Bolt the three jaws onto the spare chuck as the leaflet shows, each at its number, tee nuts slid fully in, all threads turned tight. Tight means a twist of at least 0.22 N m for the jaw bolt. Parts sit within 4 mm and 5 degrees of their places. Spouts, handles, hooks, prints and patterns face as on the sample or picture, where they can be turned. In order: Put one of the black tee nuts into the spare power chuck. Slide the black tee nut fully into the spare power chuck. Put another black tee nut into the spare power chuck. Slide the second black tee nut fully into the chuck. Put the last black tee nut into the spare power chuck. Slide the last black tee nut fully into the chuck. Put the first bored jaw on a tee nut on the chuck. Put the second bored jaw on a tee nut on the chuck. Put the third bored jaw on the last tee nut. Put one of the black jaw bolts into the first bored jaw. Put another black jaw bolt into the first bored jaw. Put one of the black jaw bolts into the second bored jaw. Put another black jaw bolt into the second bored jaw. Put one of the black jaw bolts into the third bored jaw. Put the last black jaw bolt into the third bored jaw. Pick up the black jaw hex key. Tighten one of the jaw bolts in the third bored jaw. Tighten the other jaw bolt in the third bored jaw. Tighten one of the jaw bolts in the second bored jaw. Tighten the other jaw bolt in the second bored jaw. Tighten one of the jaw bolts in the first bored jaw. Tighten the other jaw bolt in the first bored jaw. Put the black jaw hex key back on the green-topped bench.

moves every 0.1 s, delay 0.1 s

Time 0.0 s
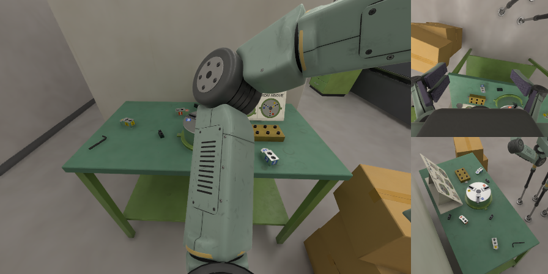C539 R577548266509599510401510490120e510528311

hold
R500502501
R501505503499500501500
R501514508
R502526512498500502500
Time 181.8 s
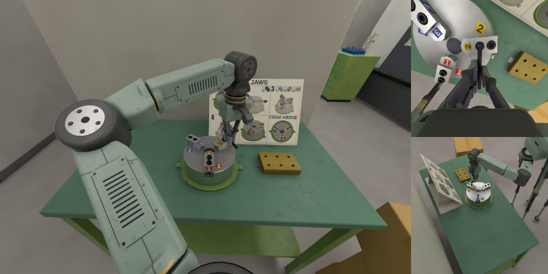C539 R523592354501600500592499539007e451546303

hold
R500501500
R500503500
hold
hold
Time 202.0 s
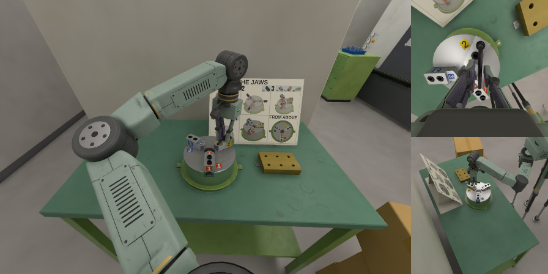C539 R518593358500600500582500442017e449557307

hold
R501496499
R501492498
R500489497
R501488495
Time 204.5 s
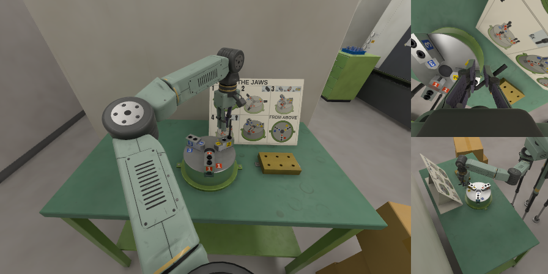C539 R525594380500600499576501565017e466549314

R541500476501481500500e512487500
R529500463501481500500e497492495
R510499455501480500500e481500490
R494499453500480500500
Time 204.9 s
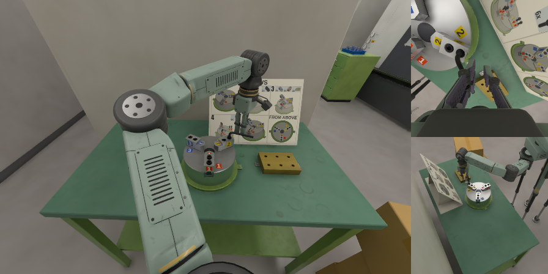C539 R538594369500600500557500582017e468546314

R475500460499480500500e464502479
R462500471499480499500e461509478
R455500489499480499500e465509478
R454500506499481500500
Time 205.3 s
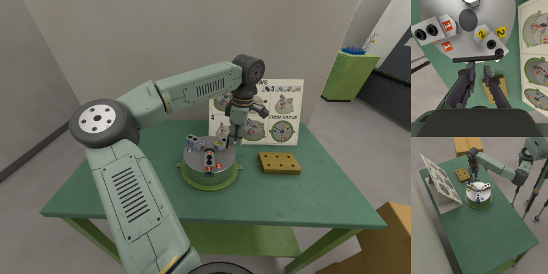C539 R524594354500600501527499596017e450548303

R460500524499480500500
R471500537499480500500
R490500545499480500500
R507500547500480501500
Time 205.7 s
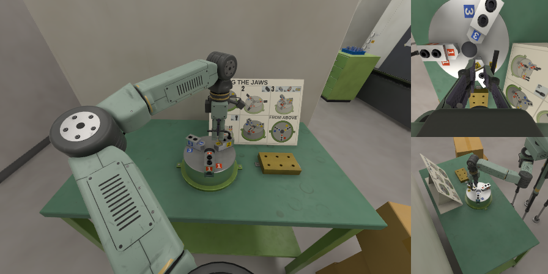C539 R512594368501600499497501600017e450549304

R525500539501480501500
R538500528501480501500
R546500511501481501500
R548500494501481500500
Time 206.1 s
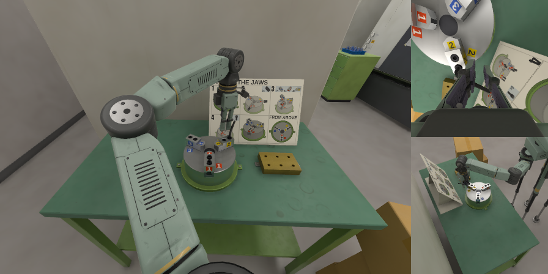C539 R523594380500600499471501596017e462549312

R540499475501480500500
R528499462501480500500e495499497
R510500455501481500500e480501490
R493501454500480500500e470504485
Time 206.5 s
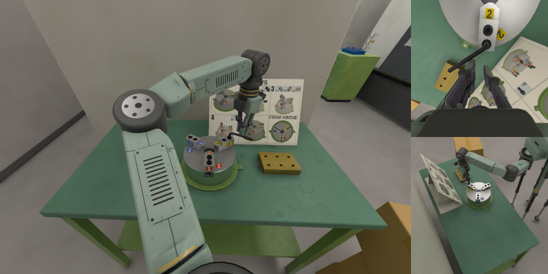C539 R538594366500600501442499582017e465546313

R474500461499480500500e463507481
R462499472499480499500e461506476
R455499491499480499500
R453500507499480500500
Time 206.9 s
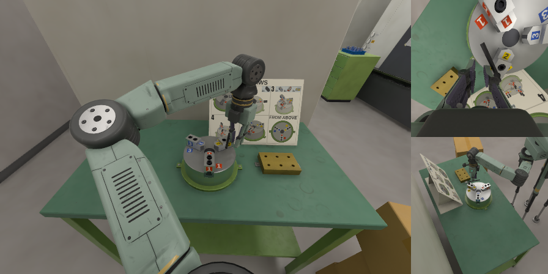C539 R523594354500600501420500561017e450548303

R461501524499480500500
R473501537499480500500
R490500546499480501500
R507500547500480501500
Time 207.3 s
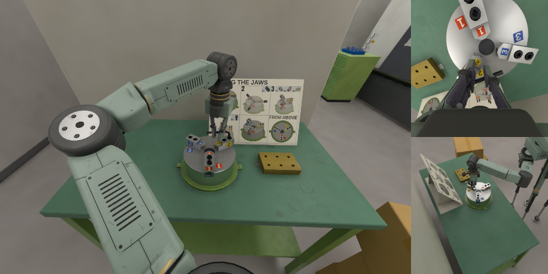C539 R512594366501600500407501537017e448548301

R526500538501481501500
R539500527501481501500
R547499510501481500500
R548499493501480500500
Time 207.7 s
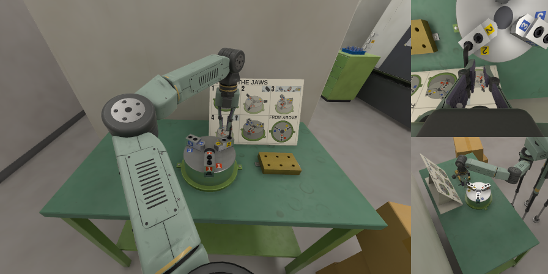C539 R523594380500600499400500509017e463548312

R539500474501480500500e508497503
R528500461501480500500e494501498
R508500455501480500500e480499489
R492500454500480500500e470505485
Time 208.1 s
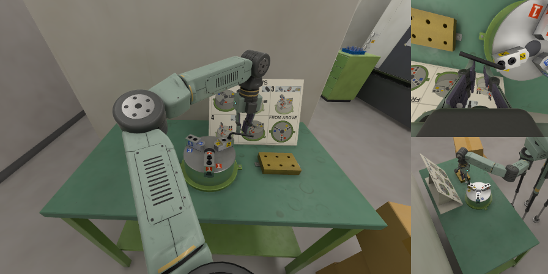C539 R537594366500600501403500476017e465546313

R474499461499480500500e463506480
R461499473499480500500e462501474
R454500491499480500500e467499474
R453500507499480500500
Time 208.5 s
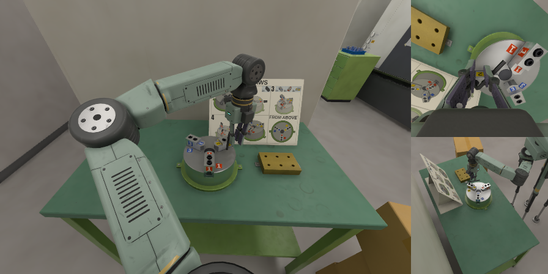C539 R523594354500600501414500448017e450547303

R462500525499481500500
R473500538499480500500
R491500546500480500500
R508500547500480500500
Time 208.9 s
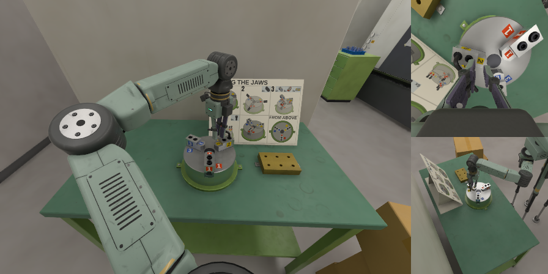C539 R511594366500600499430500428017e448548301

R527500539501480501500
R539500528501480501500
R546500511501480501500
R543500495501481500500
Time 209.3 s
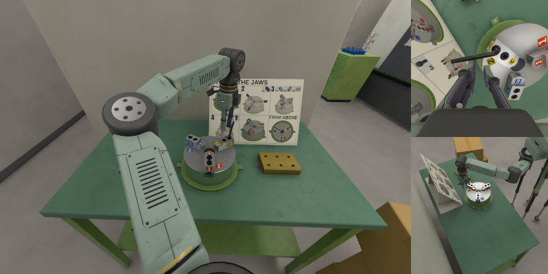C539 R523594380500600499455499411017e463547312

R535499485501481500500e511498504
R524499482501481500500e502505503
R513500485501483500500e498505501
R506501490500487500500
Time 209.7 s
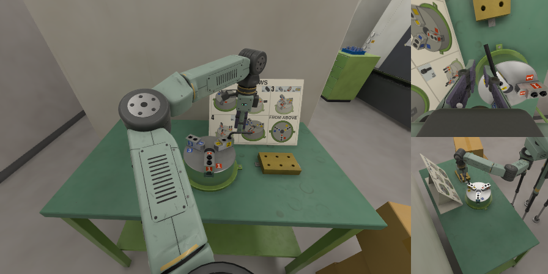C539 R537594374499600500482500402017e470546315

R503500495
R501500498500498499500
R500500500
hold
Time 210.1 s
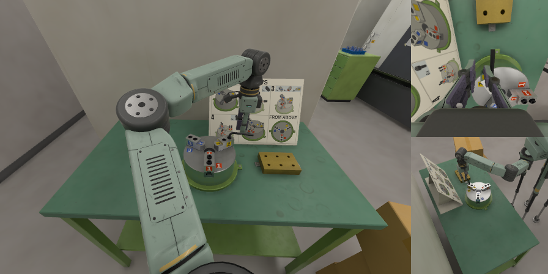C539 R538594372500600500491500400017e469546315

hold
hold
R500495500500500500507
R500490500
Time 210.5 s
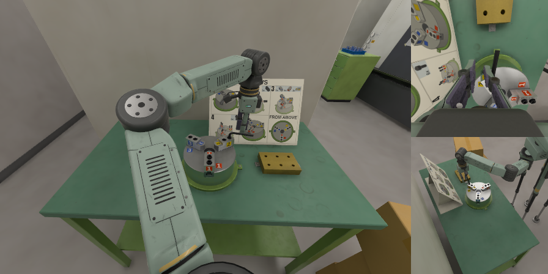C539 R538593372500600500491500400017e469546315

R499487499
R499487497
R497491492499502500500
R496496487499503501500
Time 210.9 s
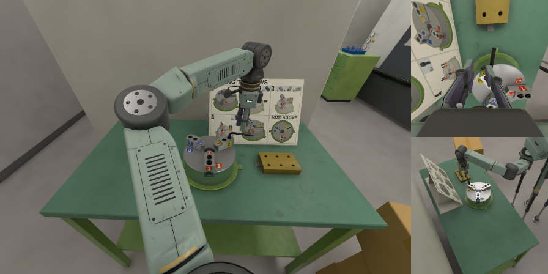C539 R537588371500600500490500400024e470544314

R495502487
R496505489500502500500
R497509493
R499512498
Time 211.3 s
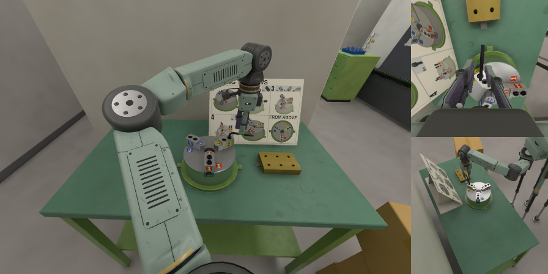C539 R535590366500600500487500401024e465544311

R500512500
R500509500
R500505500
R500502500
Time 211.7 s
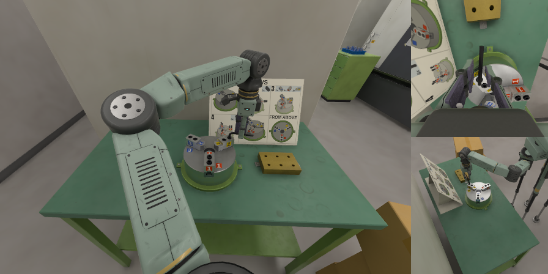C539 R535594366500600500487500401024e465545312

hold
R500500500500500500476
hold
hold
hold
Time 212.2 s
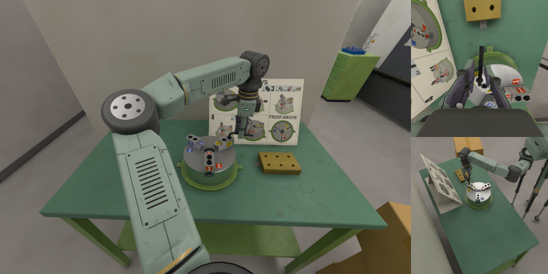C539 R535594366500600500487500401014e464545312

hold
hold
hold
hold
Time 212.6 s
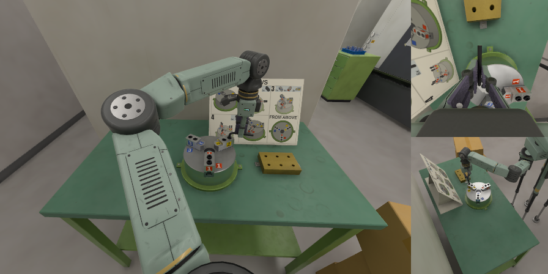C539 R535594366500600500487500401007e464545312

hold
hold
R500500498500506500500
R499500495500514500500
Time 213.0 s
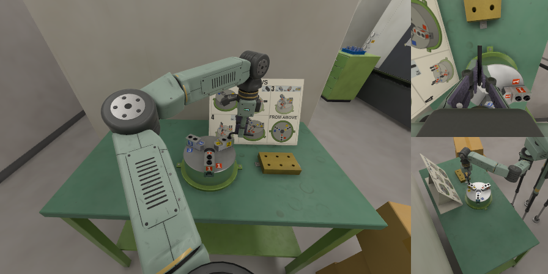C539 R535594366500600500486500401007e464545312

R497500490500527500500
R494500487500539500500
R490500486500547500500
R487500486499550501500
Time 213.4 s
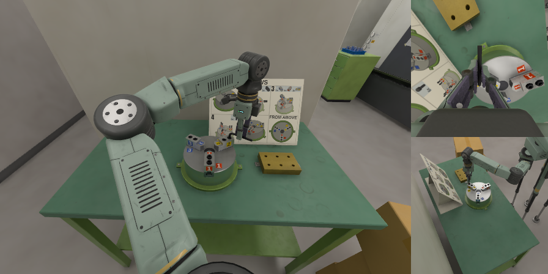C539 R533594361500600501435501424007e459549310

R484500489499551501500e485517498
R482500492500552501500e485519498
R481500496500551501500e487508494
R480500499500552501500e488500491
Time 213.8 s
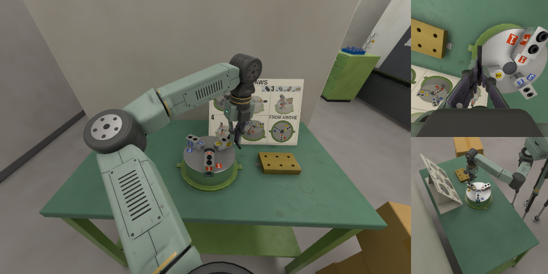C539 R527594357500600501402501482007e454555309

R481500503500551501500e490500492
R481500506501551501500e492497492
R484500508501547501500e494500495
R487500509501541501500e497498497
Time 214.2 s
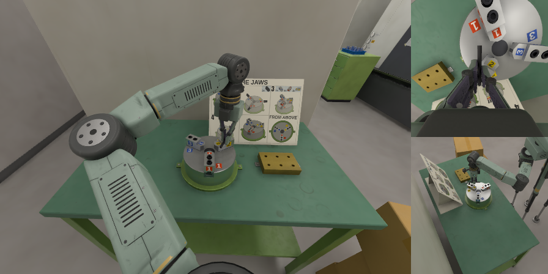C539 R519594358501600500416501554007e449556306

R490500509501534501500e499493496
R492500508501527500500e500496498
R494500506501519500500
R496500504501512500500
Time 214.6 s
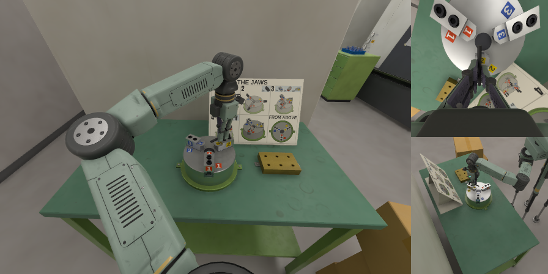C539 R516594362500600500450500587007e449555305

R497500503501507500500
hold
hold
R497500502501504500500
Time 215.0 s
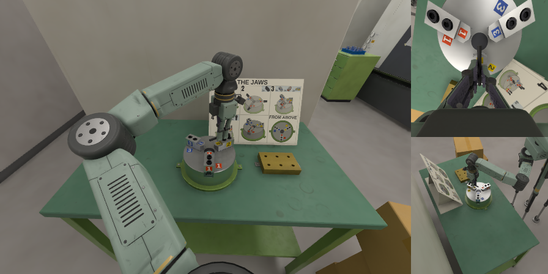C539 R515594362500600500455500589007e449555306

R497500503501507500500
R496500504501509499500
R496500504501510499500
R497500504501508500500
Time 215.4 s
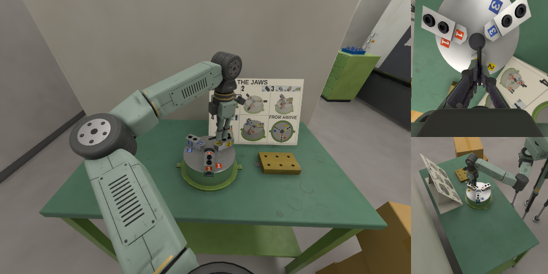C539 R515594363500600499462501593007e449556306

R497500503501506500500
hold
R497501502502503499500
hold
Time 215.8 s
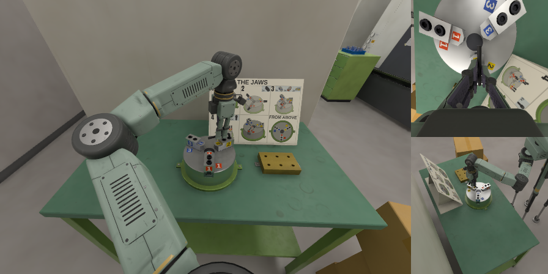C539 R515594364499600499467501595007e450556307

hold
R499500500501498499500
R501500498501494499500
R501498498
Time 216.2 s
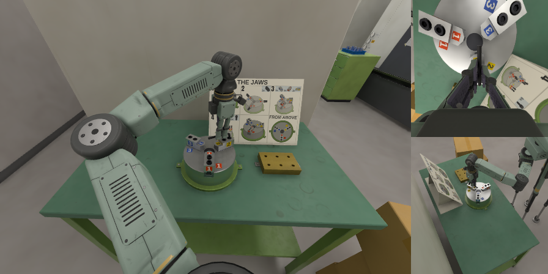C539 R515594364500600500466500594007e449556306

R500496499
R500493500500499500500
R500491500
R501493500
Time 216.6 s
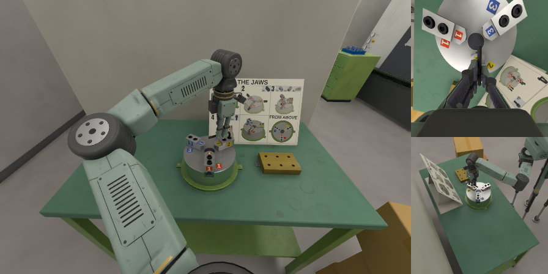C539 R515591363500600501462499593007e449555306

hold
hold
hold
R498499499500503500500
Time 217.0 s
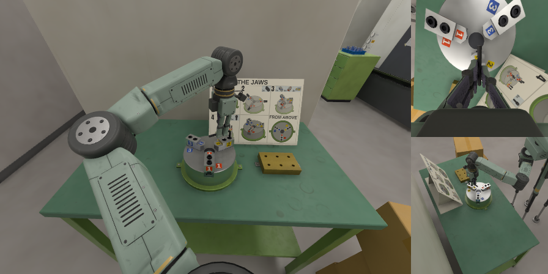C539 R515591363500600501462499593007e450554306

R497497498501507500500
R495495496502514500500
R493495494502521500500
R490495493503527501500e489494487
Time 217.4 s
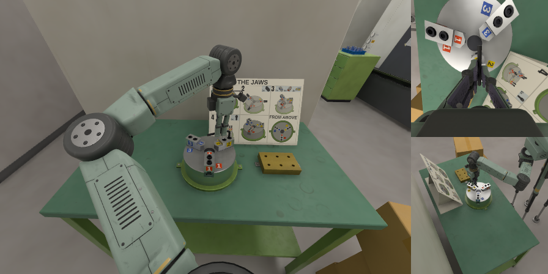C539 R514589362500600503477497597007e448554305

R488496492503532501500e487493484
R488497491503534501500
R488498491504535502500
R488499491504535503500e486498484
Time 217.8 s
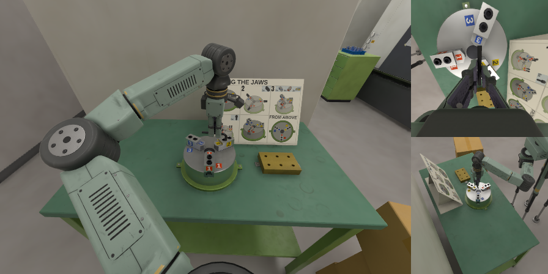C539 R508588358501600508531492595007e441555298

R488499491504534503500e486496482
R488499491504534503500e486505486
R488500491504535504500e486511488
R489501492503531504500e489500485
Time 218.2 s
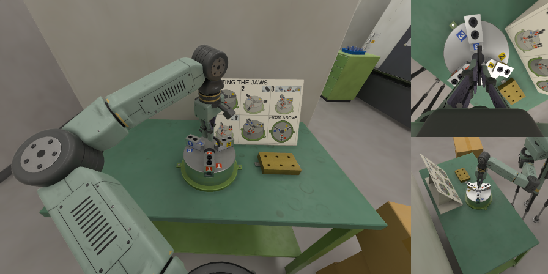C539 R504588355502599513569489571007e437555293

R490500493503526504500e491494483
R493499495502519503500e493498489
R496500497501512502500
R498500499500505501500
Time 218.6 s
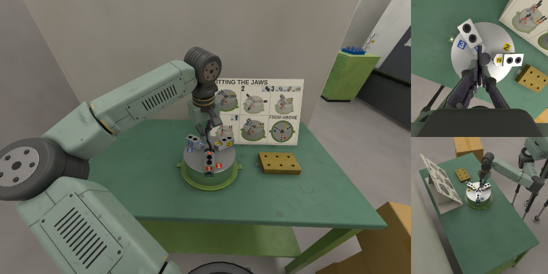C539 R500588352502599517591491541007e432556287

hold
hold
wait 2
R500502493501501500500
R500505488
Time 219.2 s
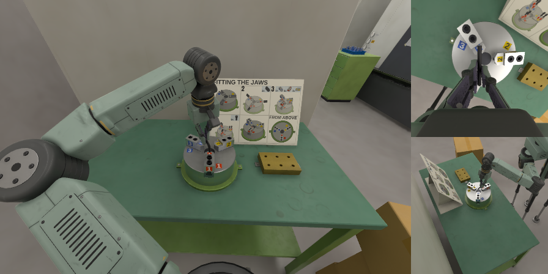C539 R500588351502599517591491540007e432556286

R499505490
R499504496
R500503499
R500503499
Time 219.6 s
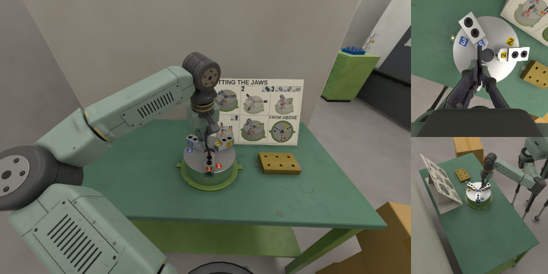C539 R499590348502598518591491540007e430557284

R500503499498501500500
R500504499496500501500
R499503501492496501500
R499504502488495501500
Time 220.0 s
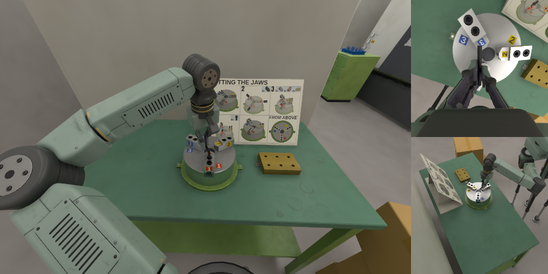C539 R499591348502599513591493540007e431557286

R502503504490504501500e512494514
R504502504494512501500e510487507
R502500502498506501500e506486500
R499500500500496500500
